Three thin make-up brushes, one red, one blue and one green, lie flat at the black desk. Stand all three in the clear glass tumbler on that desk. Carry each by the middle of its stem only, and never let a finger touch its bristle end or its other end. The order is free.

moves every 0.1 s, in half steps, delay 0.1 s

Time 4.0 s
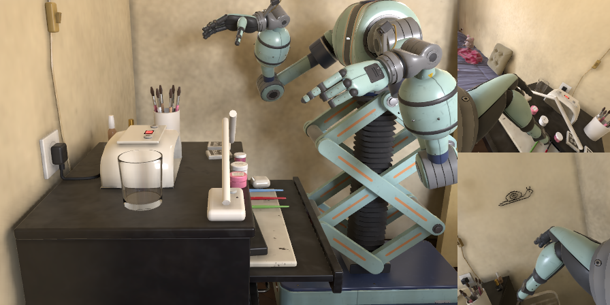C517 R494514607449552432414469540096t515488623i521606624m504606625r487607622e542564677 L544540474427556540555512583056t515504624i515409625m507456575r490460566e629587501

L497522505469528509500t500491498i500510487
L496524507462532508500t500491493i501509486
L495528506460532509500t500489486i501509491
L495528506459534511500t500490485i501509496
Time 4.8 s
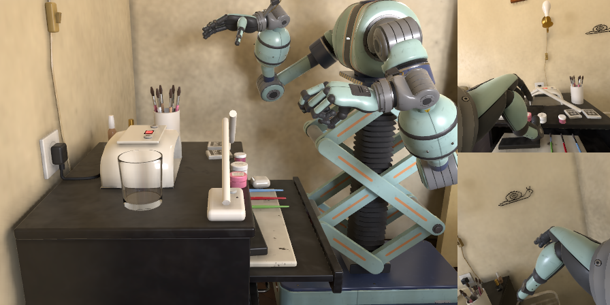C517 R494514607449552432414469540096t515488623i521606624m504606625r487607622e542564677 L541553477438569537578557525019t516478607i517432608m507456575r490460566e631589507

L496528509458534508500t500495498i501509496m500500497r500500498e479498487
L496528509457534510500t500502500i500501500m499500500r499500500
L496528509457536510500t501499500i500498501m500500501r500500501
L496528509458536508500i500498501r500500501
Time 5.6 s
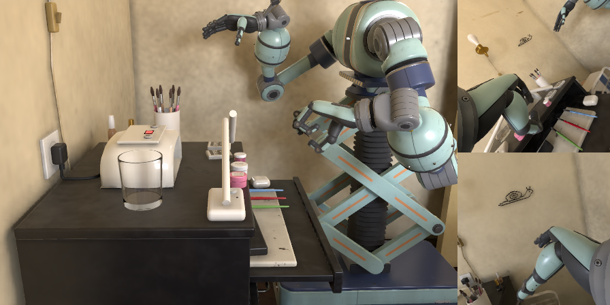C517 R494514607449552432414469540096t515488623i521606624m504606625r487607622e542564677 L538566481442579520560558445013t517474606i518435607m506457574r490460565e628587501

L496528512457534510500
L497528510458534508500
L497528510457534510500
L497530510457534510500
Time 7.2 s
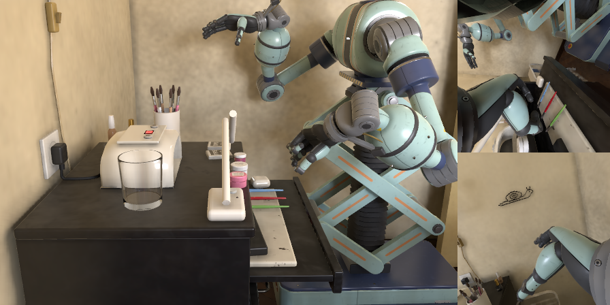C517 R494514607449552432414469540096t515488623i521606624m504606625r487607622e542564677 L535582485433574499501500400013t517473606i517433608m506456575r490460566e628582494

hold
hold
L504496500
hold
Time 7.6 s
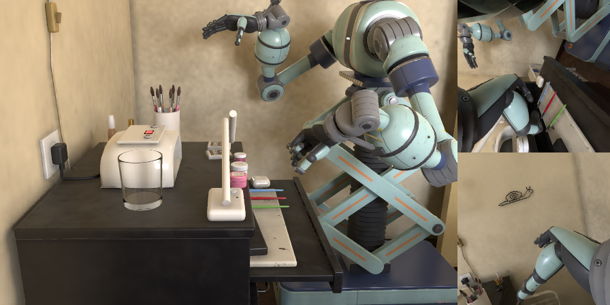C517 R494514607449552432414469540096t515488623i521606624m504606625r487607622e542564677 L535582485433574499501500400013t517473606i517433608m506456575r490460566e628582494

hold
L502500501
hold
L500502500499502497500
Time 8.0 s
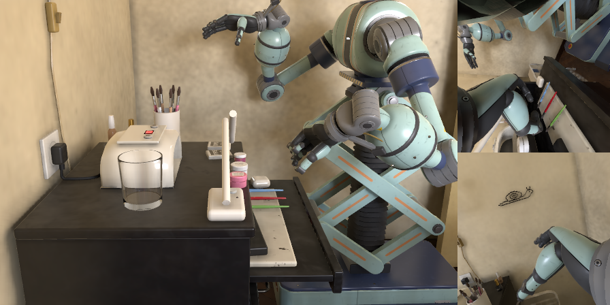C517 R494514607449552432414469540096t515488623i521606624m504606625r487607622e542564677 L535582485433574499501500400013t517473606i517433608m506456575r490460566e628582494

L494508499499502493500
L482518500500504487500
L470530501500506478500
L465536498499508470500
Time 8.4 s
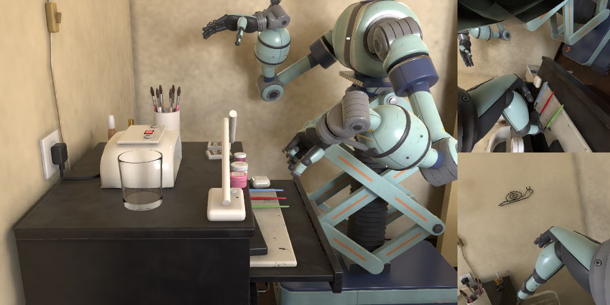C517 R494514607449552432414469540096t515488623i521606624m504606625r487607622e542564677 L531587485442581501498500400013t517473606i517433608m506456575r490460566e624579489

L462542499500508469500e444450443
L462542499499508470500e438450449
L465542498498506472500
L470542498500506478500
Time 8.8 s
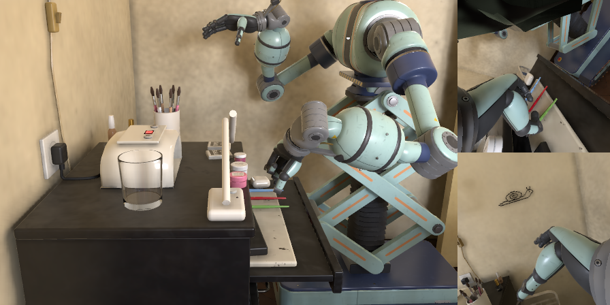C517 R494514607449552432414469540096t515488623i521606624m504606625r487607622e542564678 L524597485463593503492500400013t517473606i517433608m506456575r490460566e612570480

L476542499500504487500
L484536501499502493500
L492528503
L496520503
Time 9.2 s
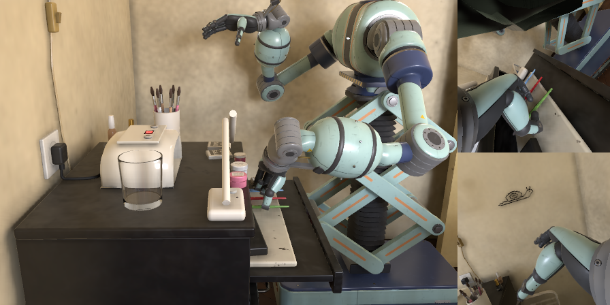C517 R494514607449552432414469540096t515488623i521606624m504606625r487607622e542564678 L519606485470595503490500401013t517473606i517433608m506456575r490460566e606569480

L500512500
L502504501
L502502501
Li500499500
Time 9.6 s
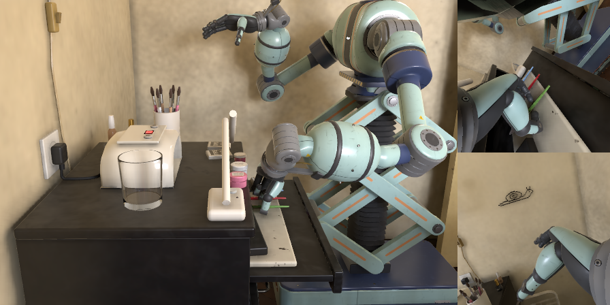C517 R494514607449552432414469540096t515488623i521606624m504606625r487607622e542564678 L519607485470595503490500401013t517473606i517434607m506456575r490460566e605570480

hold
hold
L504504500i500499501
L504508500
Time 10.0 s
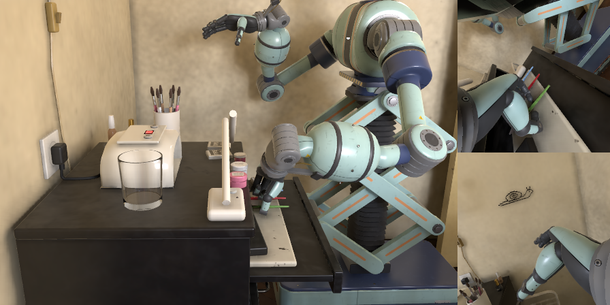C517 R494514607449552432414469540096t515488623i521606624m504606625r487607622e542564678 L519607485469595503490500401013t517473606i517433607m506456575r490460566e605570480

hold
hold
L502502501i500499502
L502498501t500500501
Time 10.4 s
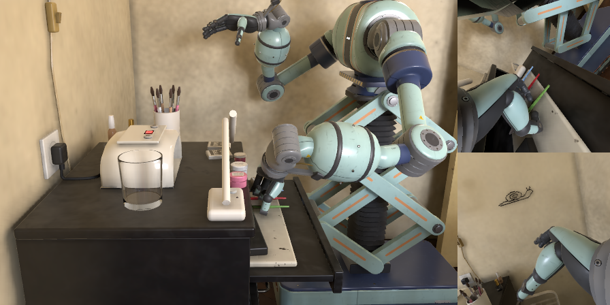C517 R494514607449552432414469540096t515488623i521606624m504606625r487607622e542564678 L519607485470595503490500401013t517473606i518433607m506456575r490460566e605570480

L496498503i499499503
L491500504
L494506504
L499510502i499498501
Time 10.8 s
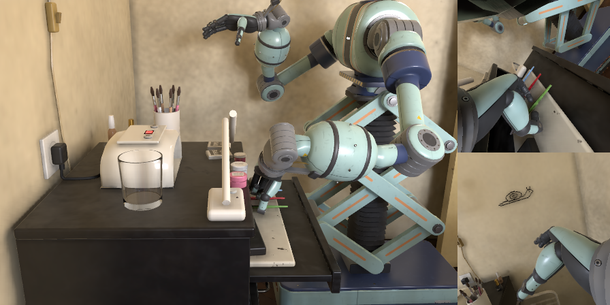C517 R494514607449552432414469540096t515488623i521606624m504606625r487607622e542564678 L517607485469595503490500401013t517473607i517434608m506456575r490460566e604570481

hold
Li499497502
Li499497502
Li499496502
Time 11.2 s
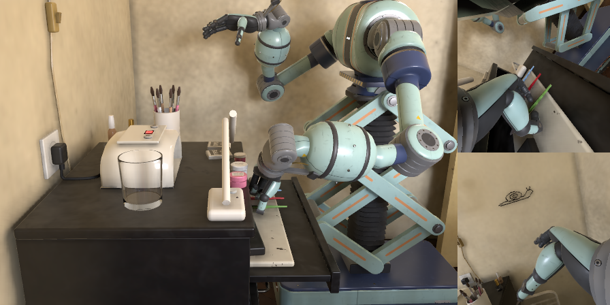C517 R494514607449552432414469540096t515488623i521606624m504606625r487607622e542564678 L517607485469595503490500401013t517473606i517434607m506456575r490460566e604570481

Lt500498500i500500502
Lt500495500i500504501
hold
Li500504501
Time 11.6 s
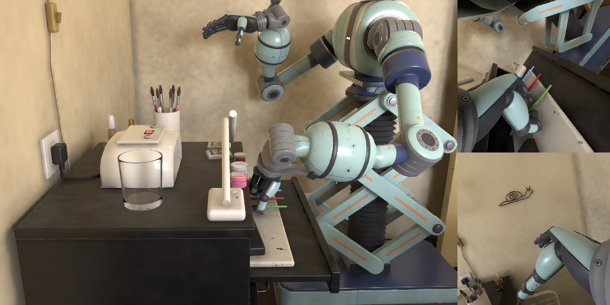C517 R494514607449552432414469540096t515488623i521606624m504606625r487607622e542564678 L517607486469595503490500401008t517469606i518437607m506456575r490460566e604570481

Lt500498500i500504501
Li500504501
Lt500498500i500504501
Lt500497500i500504501
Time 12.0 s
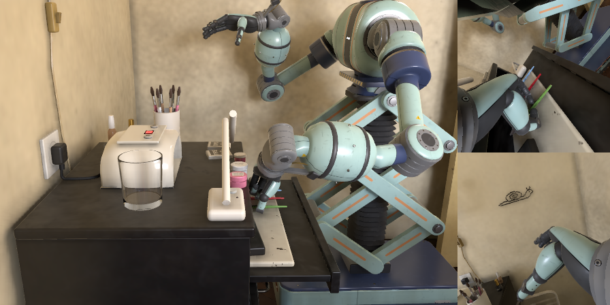C517 R494514607449552432414469540096t515488623i521606624m504606625r487607622e542564678 L517607486469595503490500401003t517467606i518441607m506456575r490460566e604570481

Li500504501
Lt500497500i500504501
Li500504501
Lt501500500i500501501
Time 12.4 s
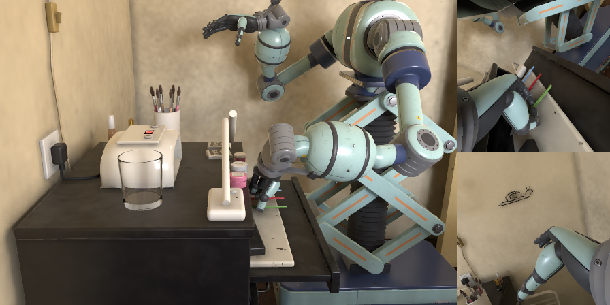C517 R494514607449552432414469540096t515488623i521606624m504606625r487607622e542564678 L517607486469595503490500401000t517464606i519444607m507456575r490460566e604570481

Lt501500499i500501500m500500499
Lt501497498i500503499m500500497r500500497
hold
L505508498i501504499m500500497r500500497
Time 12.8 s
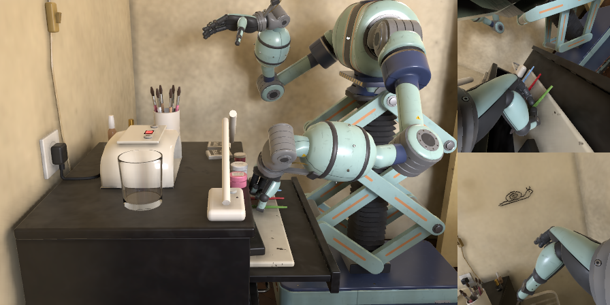C517 R494514607449552432414469540096t515488623i521606624m504606625r487607622e542564678 L517607486469595503490500401000t517464606i519444607m507456572r490460564e604570481

L508508497m500500497r500500497
L512504499m500500497
L513500497t500496498m500500497r500500497
L513494497m500500497r500499497
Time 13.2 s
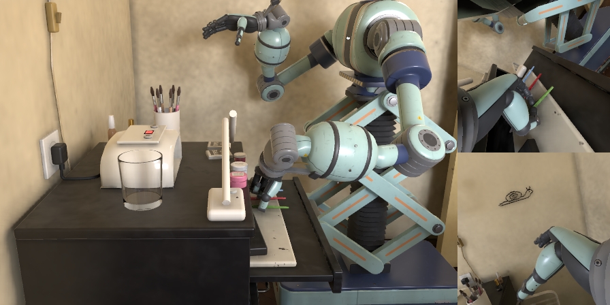C517 R494514607449552432414469540096t515488623i521606624m504606625r487607622e542564678 L518607486470595503490500401000t517464606i519444607m507456568r490459560e605570480

L513486500
L521478502t501497499i500502499m500500497r500499498
L535476502t501498499m500500498r500499499
L549478500m500500501r500500501
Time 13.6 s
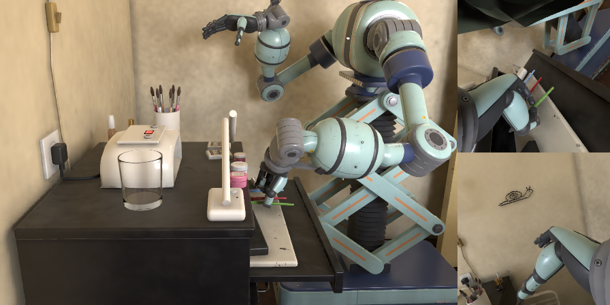C517 R494514607449552432414469540096t515488623i521606624m504606625r487607622e542564678 L523603486470595503490500401000t518464606i519444607m507456565r490458557e610569480

L561480499r500500502
L564474497500498504500
L560462492498496508500e550488494
L547446481499494511500e541474485
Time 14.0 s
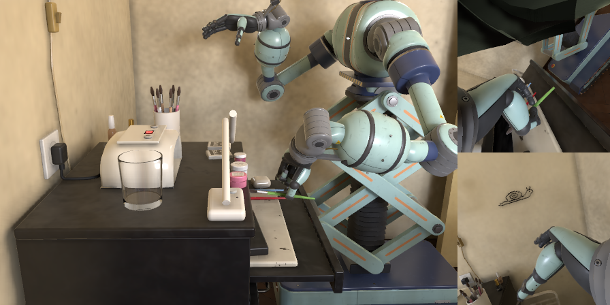C517 R494514607449552432414469540096t515488623i521606624m504606625r487607622e542564677 L536597484466594502492499400000t518464606i519445607m507456567r490458559e623569479

L530432471499492515500t500497499i500503499e522478487
L508420462499492520500m500500499r500500499
L491414455498492521500t500496499i501504498
L477412453498490521500t500497499m500499498r500500498
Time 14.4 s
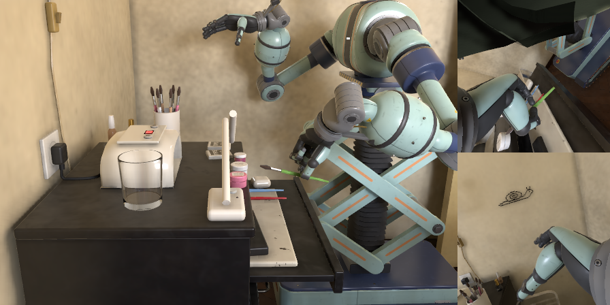C517 R494514607449552432414469540096t515488623i521606624m504606625r487607622e542564677 L538580476453588498498497400000t518464606i519445608m507456566r490458559e627565478

L465416453497490519500i501503498
L456418453497492519500t500498499i500502499m499500500r500500501
L449422454497492519500m500501502
L445428454498492517500r500500502
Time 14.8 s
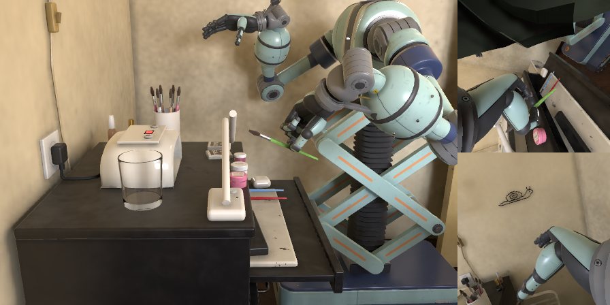C517 R494514607449552432414469540096t515488623i521606624m504606625r487607622e542564677 L527562465441581493506496400000t518464606i519445608m506456566r490458559e619559472

L439430456498492517500m500500502
L434434458497492519500
L429438458497492519500
L426446461498492517500t500497498i501503498e443440480
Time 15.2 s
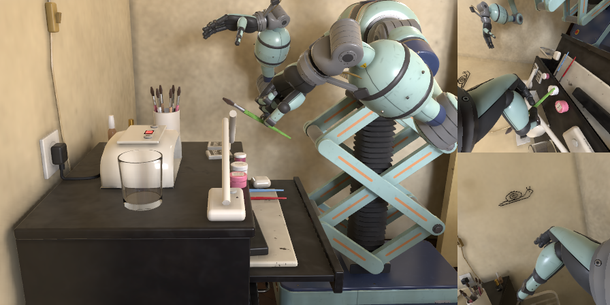C517 R494514607449552432414469540096t515488623i521606624m504606625r487607622e542564677 L511547455432573489512496401000t518464606i519445608m506456567r490458560e609547466

L426450465498492517500m500500499r500500499
L432460470498492517500t500496498i501504498m500500498r500500498
L438470471497492514500m500500497r500499498
L437478473497492514500r500499498
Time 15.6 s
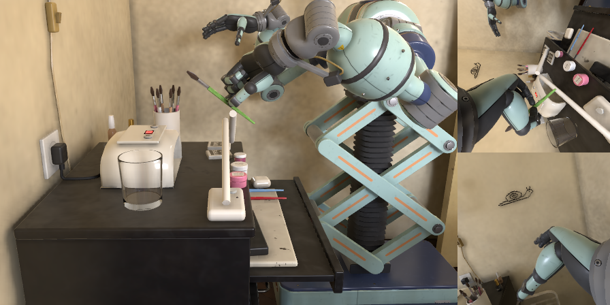C517 R494514607449552432414469540096t515488623i521606624m504606625r487607622e542564677 L494538447425565484518497402000t517464606i519445608m506456565r490458558e599536464

L430482474498492517500t500495498i500505497m500499498r500499498
L423488479498492517500
L412494483498492517500
L406502486497492519500
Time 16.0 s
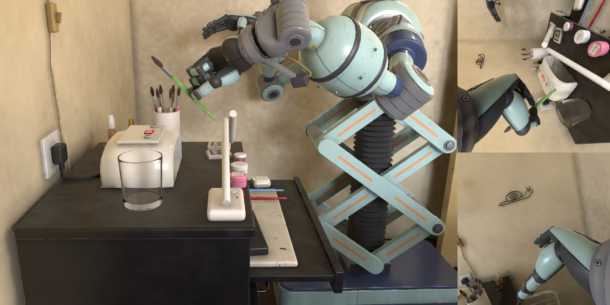C517 R494514607449552432414469541096t515488623i521606624m504606625r487607622e542564677 L477534441419555479525499403000t517464606i519445608m506455564r490457556e583534468

L410510493495492518500
L422516499497494514500
L446516504497496510500
L467512508498496508500
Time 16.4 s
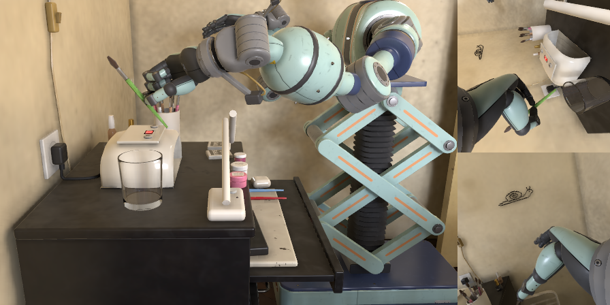C517 R494514607449552432414469540096t515488623i521606624m504606625r487607622e542564677 L459536439415546474529500404000t517464606i519445608m506455563r490457556e568532475

L486508506t500496498m500500499
Lt500498499i501503498m500500501r500501501
Lm500501502r500501502
Lm500501503r500501503
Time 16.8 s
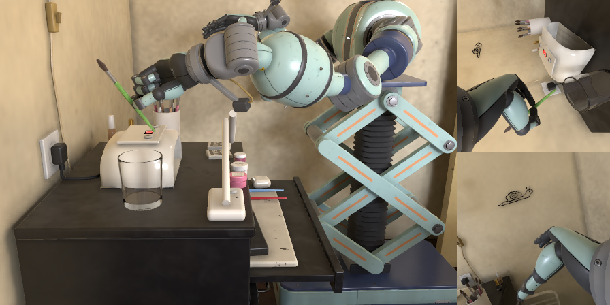C517 R494514607449552432414469540096t515488623i521606624m504606625r487607622e542564677 L457537439414544473530500405000t517464606i519445607m506455564r490458557e566532476

Li500502499m500501503
L507508504498500504500
L508518502496498507500
L508532497496498512500
